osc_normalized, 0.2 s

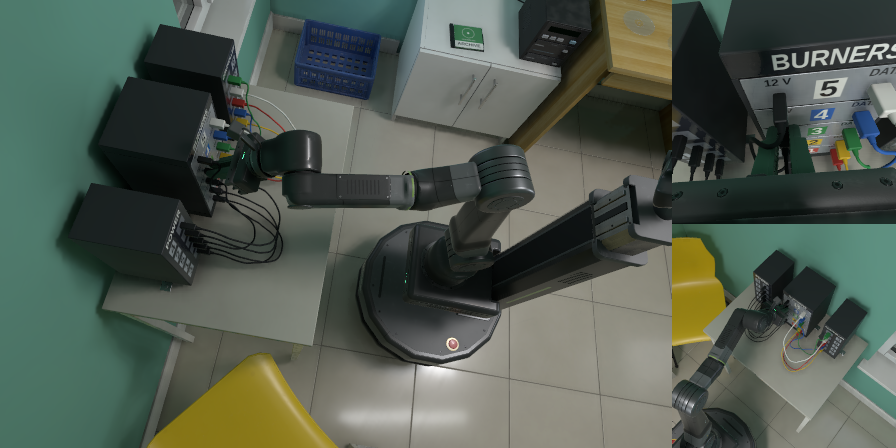R 718 56 976, 78 0 -62, 0 -100 0, 11. Base. Camera 486 435 1754, -4 -37 -93, -98 -17 11

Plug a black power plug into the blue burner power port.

[0.044, 0.000, -0.006, 0.003, -0.021, 0.001, 1.00, 0.000, 0.000, 0.000]
